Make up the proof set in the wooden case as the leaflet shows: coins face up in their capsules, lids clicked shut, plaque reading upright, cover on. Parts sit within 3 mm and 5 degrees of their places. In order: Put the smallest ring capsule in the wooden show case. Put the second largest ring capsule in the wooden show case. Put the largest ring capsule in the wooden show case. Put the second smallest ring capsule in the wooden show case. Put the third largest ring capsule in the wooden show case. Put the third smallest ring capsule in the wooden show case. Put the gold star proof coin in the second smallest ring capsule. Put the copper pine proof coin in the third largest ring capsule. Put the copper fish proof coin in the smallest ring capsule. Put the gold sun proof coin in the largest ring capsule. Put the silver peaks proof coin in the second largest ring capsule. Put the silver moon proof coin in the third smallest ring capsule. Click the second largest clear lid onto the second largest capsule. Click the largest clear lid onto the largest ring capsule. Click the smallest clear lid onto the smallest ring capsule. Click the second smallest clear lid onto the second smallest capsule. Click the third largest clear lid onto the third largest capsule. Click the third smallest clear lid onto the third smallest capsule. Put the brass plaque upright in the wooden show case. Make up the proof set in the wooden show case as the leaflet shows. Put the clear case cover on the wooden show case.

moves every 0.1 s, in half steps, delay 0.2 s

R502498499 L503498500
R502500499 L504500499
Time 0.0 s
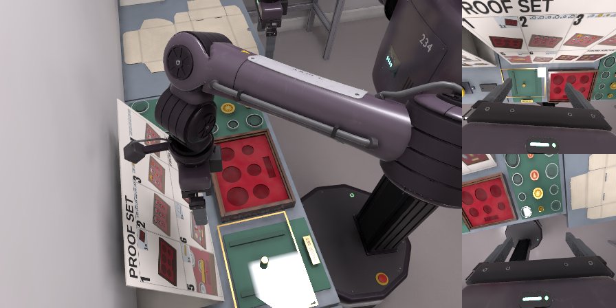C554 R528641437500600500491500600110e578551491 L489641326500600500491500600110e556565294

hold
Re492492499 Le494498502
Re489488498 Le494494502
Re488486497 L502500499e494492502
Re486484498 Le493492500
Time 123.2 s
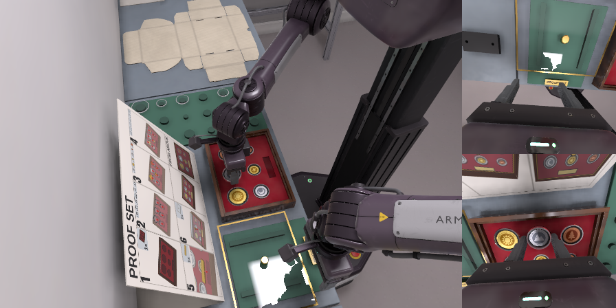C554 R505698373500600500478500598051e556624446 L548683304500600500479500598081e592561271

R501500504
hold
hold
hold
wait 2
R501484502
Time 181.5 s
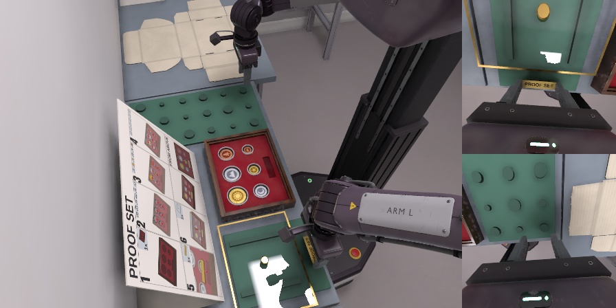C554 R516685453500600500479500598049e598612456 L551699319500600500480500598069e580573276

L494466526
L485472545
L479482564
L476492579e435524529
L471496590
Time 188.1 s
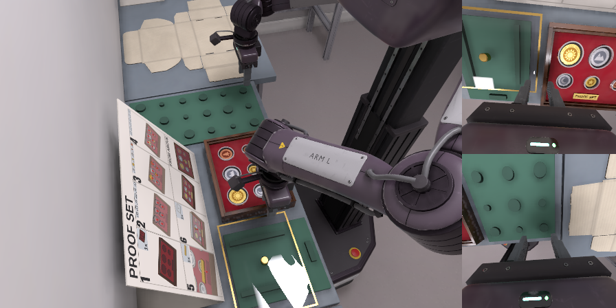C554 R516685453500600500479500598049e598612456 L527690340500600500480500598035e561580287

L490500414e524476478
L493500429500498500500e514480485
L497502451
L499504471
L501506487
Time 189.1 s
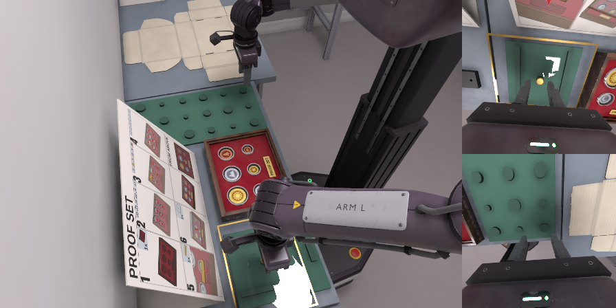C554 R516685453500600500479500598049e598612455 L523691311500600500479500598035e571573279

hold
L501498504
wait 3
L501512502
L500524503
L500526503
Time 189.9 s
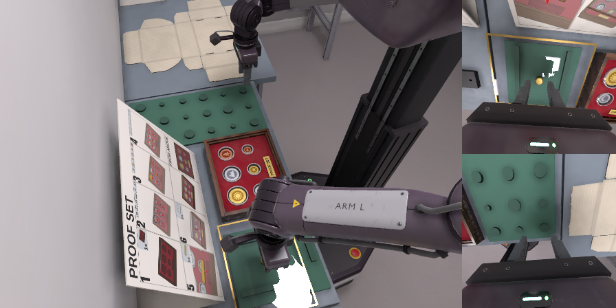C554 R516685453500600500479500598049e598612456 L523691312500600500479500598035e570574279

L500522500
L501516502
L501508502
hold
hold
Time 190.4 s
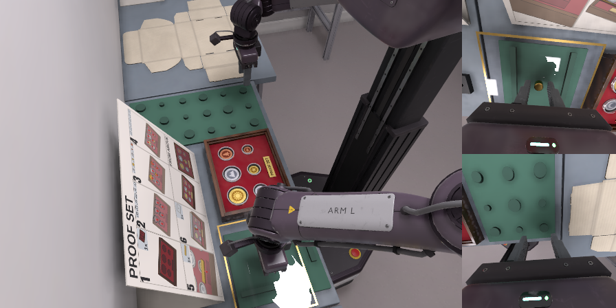C554 R516685453500600500479500598049e598612456 L523697312500600500479500598035e569577282

L501498502500500500473
hold
hold
hold
hold
hold
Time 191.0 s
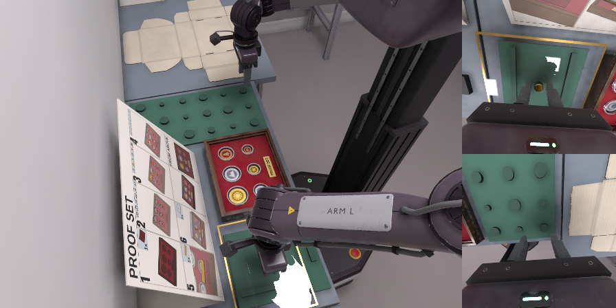C554 R516685453500600500479500598049e598612456 L523698312500600500479500598023e569577282

hold
hold
L501486502
L501472502
L500464500
L502464503
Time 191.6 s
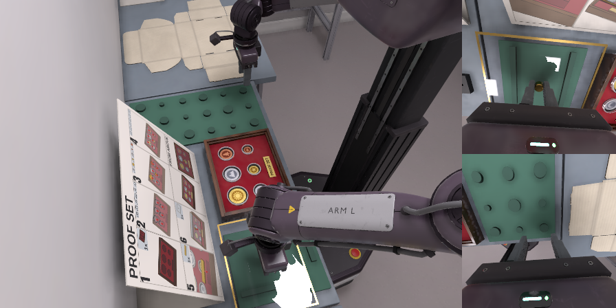C554 R516685453500600500479500598049e598612456 L523696312500600500479500598017e569577281

L501472514
L498484528
L493492549e473504514
L492496567e464508521
L491496583
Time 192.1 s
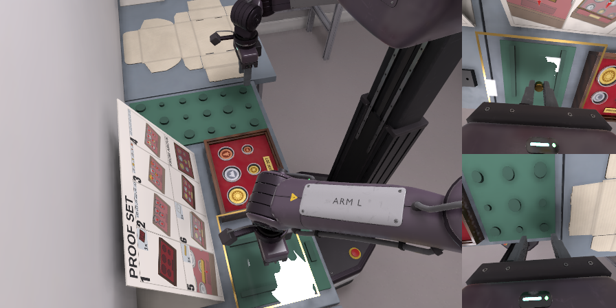C554 R516685453500600500479500598049e598612455 L522690316500600500479500598017e570574280

L493498593
L491498597
L491498597
L490498596e451524552
L490498596e450520558
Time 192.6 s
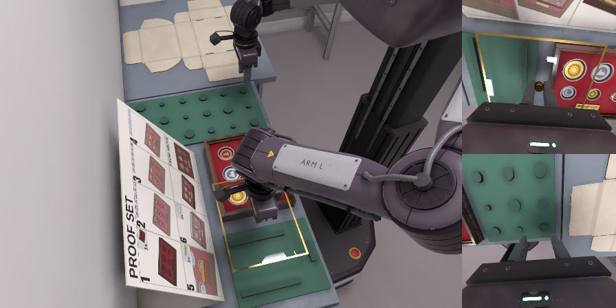C554 R516685453500600500479500598049e598612456 L520690340500600500479500598017e559580288

L492498595e456522562
L490496593e461524565
L492496582e467520561
L495498568e474514553
L496498550
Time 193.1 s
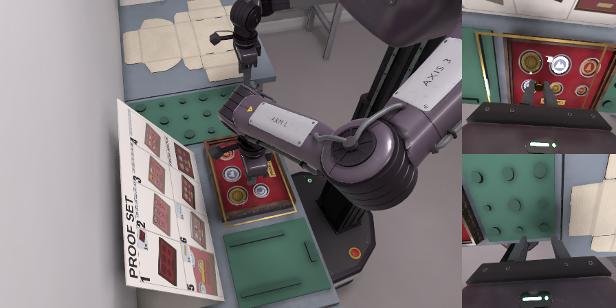C554 R516685454500600500479500598049e598612456 L516690366500600500479500598017e547586305

L498496528
L501498512
L502498503
hold
hold
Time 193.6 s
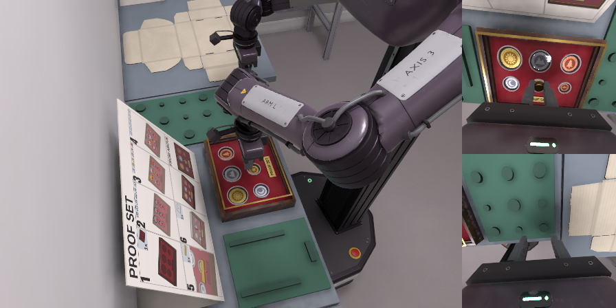C554 R516685454500600500479500598049e598612456 L515690375500600500479500598017e543589314

hold
hold
L503498498
L502498496
hold
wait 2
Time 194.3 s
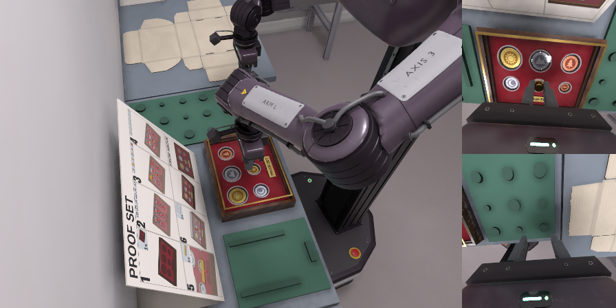C554 R516685454500600500479500598049e598612456 L515690375500600500479500598017e543589313

L501502502502502503500
L501504502502502506500
L502506499501500504500
L502506499502500503500
L502506499
L502504499
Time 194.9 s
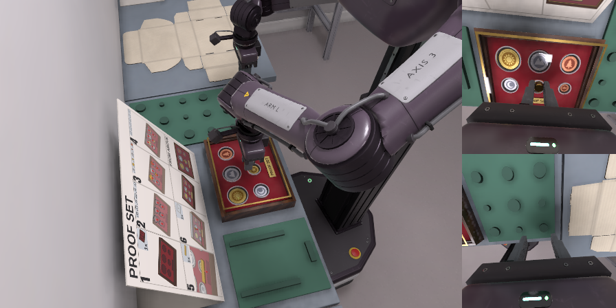C554 R516685454500600500479500598049e598612456 L515691375497600501480498598017e544589313

L506502498
L509500496
L506500495
L505502496499500498500
L503506498498500497500
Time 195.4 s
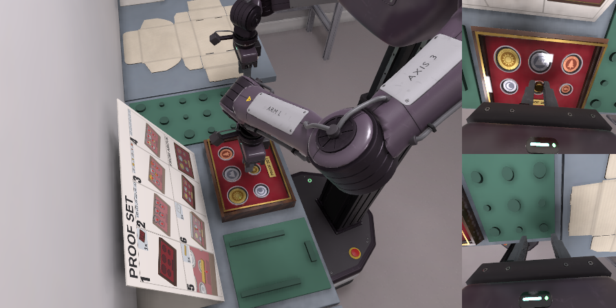C554 R516685454500600500479500598049e598612456 L516693375496600502480497598017e545590312

L502506499496502495500
L502504499498502497500
L502504499
hold
L502500499500500500500
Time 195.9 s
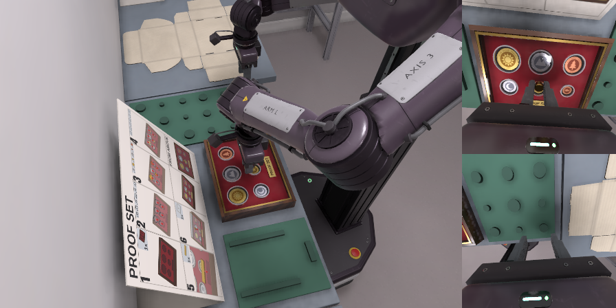C554 R516685454500600500479500598049e598612456 L515694375500600500479500598017e544591314

hold
hold
L502500499500500500515
hold
hold
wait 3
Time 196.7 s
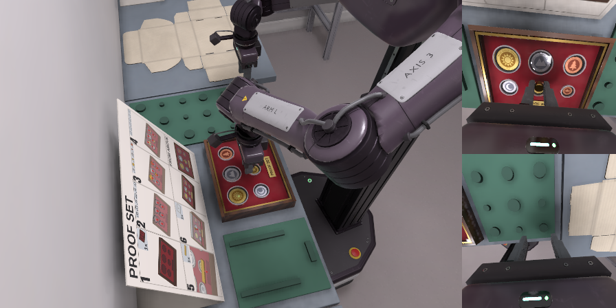C554 R516685454500600500479500598049e598612456 L515695375500600500480500598018e544591315

hold
hold
L503482500
L503454500
L505434494e491472477
L511430485e495468469
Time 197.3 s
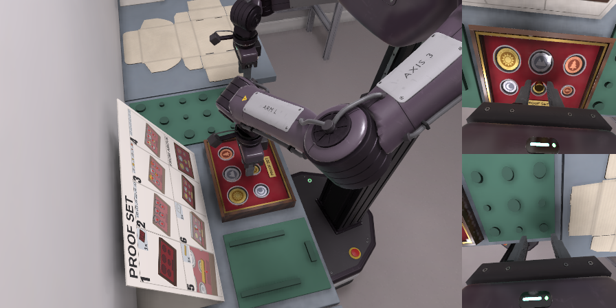C554 R516685454500600500479500598049e598612456 L515693375500600500480500598032e544591314

L519438469e507470458
L531450453
L540464439
L547474429
L550484425
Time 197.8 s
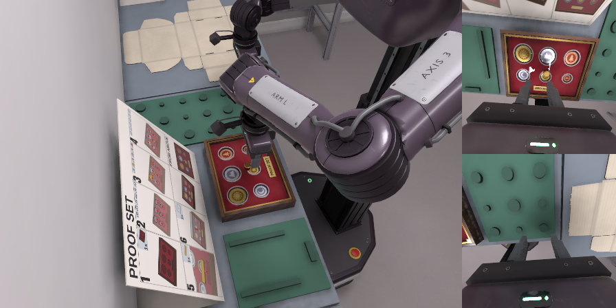C554 R516685454500600500479500598049e598612456 L518678370499600500480500598032e545583304

L550492422
L550498422e566474441
L551500424e569470445
L546500430
L540500439
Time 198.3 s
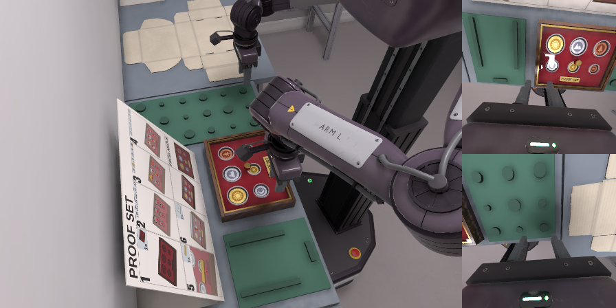C554 R516685453500600500479500598049e598612456 L532673348500600500480500598032e562577285

L533500454
L521498470
L511498485
L504500495
hold
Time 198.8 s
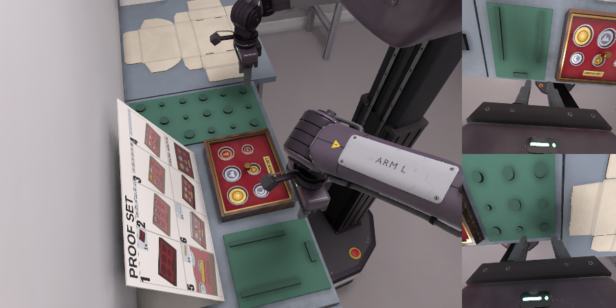C554 R516685453500600500479500598049e598612456 L542673333500600500480500598032e578571276

hold
hold
hold
hold
L502498503
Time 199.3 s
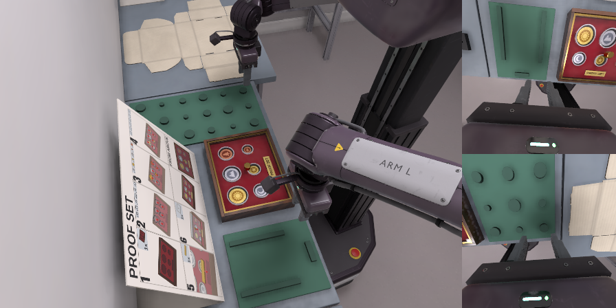C554 R516685453500600500479500598049e598612456 L542673332500600500480500598032e579571276

hold
hold
hold
hold
hold
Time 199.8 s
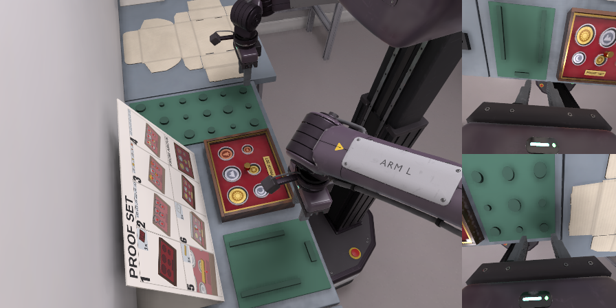C554 R516685453500600500479500598049e598612456 L542673332500600500480500598032e579571276

done
